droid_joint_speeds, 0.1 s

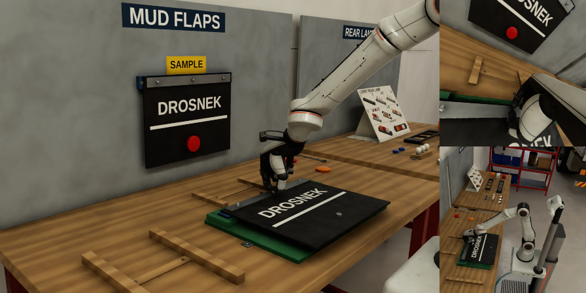R joints 0 11 123 -61 23 71, 622 -47 43, 2 0 -100, 88 -48 1, 0, tips 24 51 155, 26 80 157, 9 62 105, -14 57 93, -30 55 85. Torso joints 508. Base. Camera -71 893 460, 68 -70 -23, -72 -70 1

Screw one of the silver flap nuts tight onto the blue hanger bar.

[-0.13, 0.06, -0.08, -0.21, 0.43, 0.45, 1.00, 0.003, 0.031, -0.006, 0.005, 0.010, -0.008, 0.000, 0.000, 0.000, 0.000, 0.000, 0.000, 0.004, 0.005, -0.012, 0.000, 0.000, 0.000, 0.00]
